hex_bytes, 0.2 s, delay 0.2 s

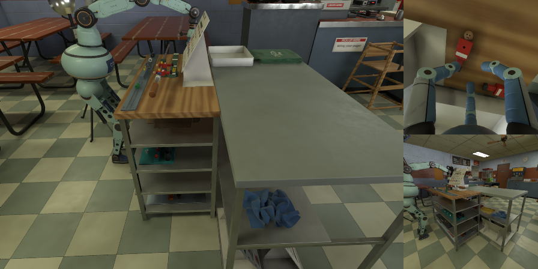R -67 437 1737, -5 100 -7, 25 8 96, 46, tips 0 -31 147, 27 16 147, -27 16 147. Base. Camera 1332, 0 56 83, 100 0 0

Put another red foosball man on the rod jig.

7F87F680A7FC81D7F2ACE800800800800800800800800800800800800
